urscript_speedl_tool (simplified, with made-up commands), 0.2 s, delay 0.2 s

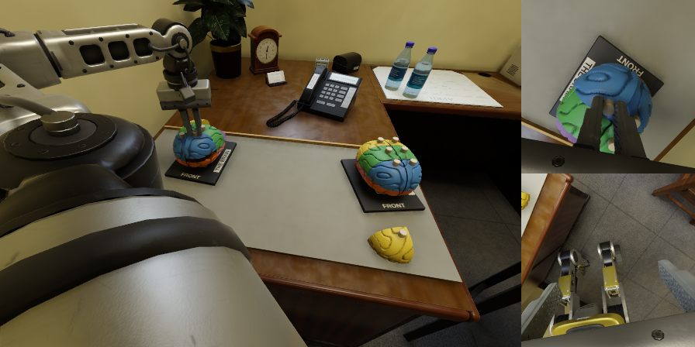R 307 130 -64, 0 100 0, 58 0 -81, 110. L -172 325 485, 0 100 0, -99 0 -14, 14. Base. Head 54 45. Camera 1233, 0 71 71, 100 0 0

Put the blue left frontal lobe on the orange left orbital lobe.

right: speedl(in_tool([0.000, 0.000, 0.000, 0.00, 0.00, 0.00]), a=5)
right: rq_move(0)
left: speedl(in_tool([-0.008, 0.002, 0.016, 0.00, 0.00, 0.00]), a=5)
left: rq_move(255)
set_base([0.000, 0.000, 0.00])
set_head([0.00, 0.00])
